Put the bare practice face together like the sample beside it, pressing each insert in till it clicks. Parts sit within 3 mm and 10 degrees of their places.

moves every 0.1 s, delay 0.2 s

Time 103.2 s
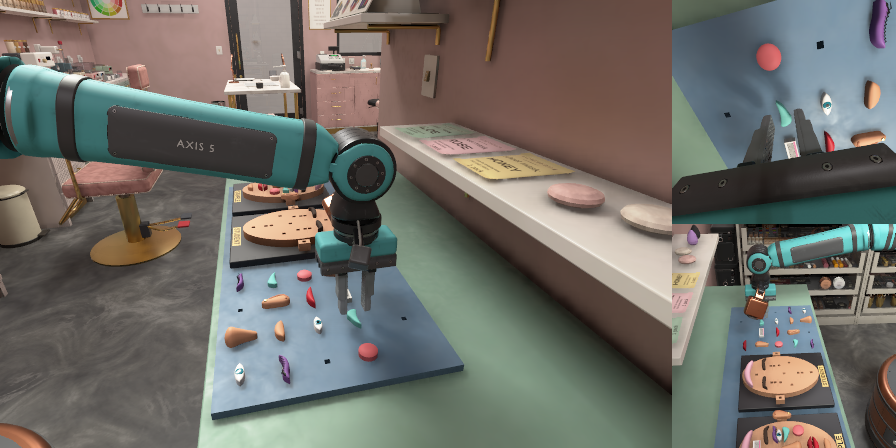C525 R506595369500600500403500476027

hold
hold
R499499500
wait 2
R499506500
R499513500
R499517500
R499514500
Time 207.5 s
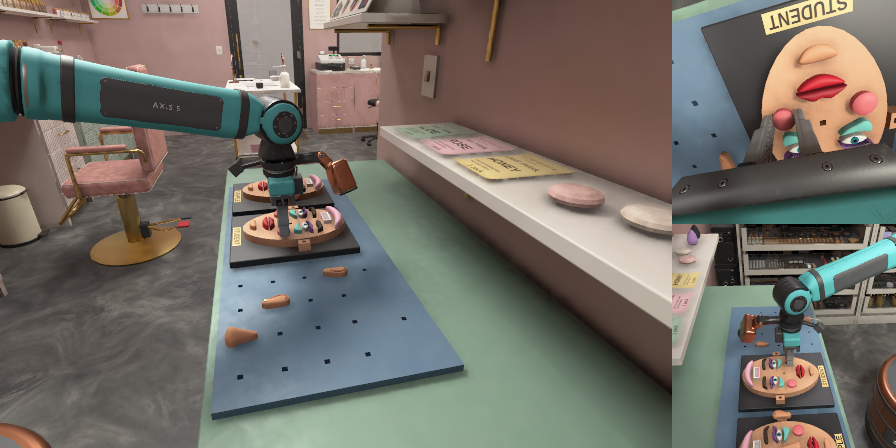C525 R471592431500600500478500597026

R499506499
R499501499499500500510
R499500498500500500506
R499499498500500500500
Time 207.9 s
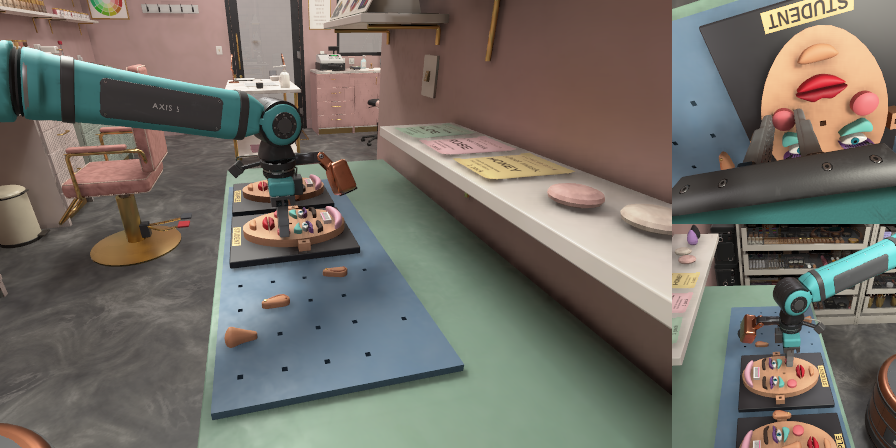C525 R471592431500600500478500597029

hold
hold
hold
hold
R499490500
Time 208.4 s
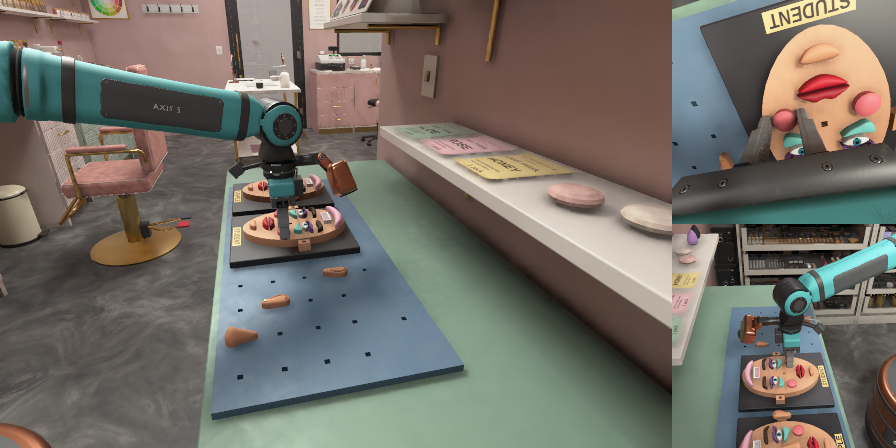C525 R471593431500600500478500597032

R500482497
R500477487
R500479472500499500497
R501486456
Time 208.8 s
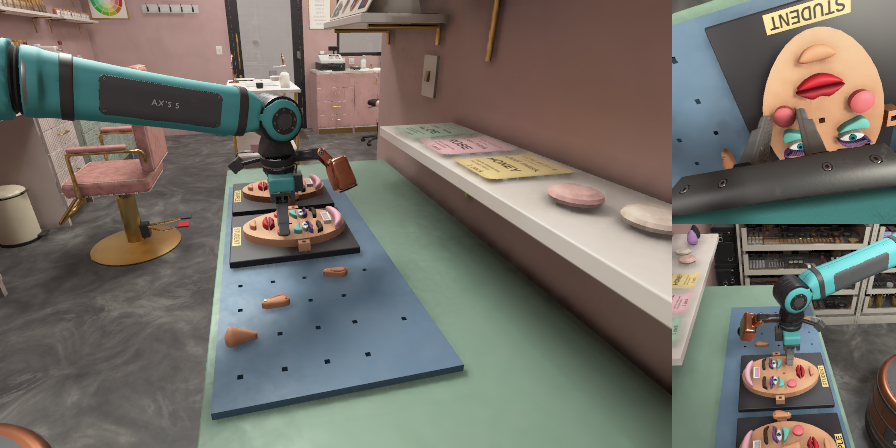C525 R471589430500600500478500597032

R501492444500498500500
R502496437
R501500434500498500500
R501504435
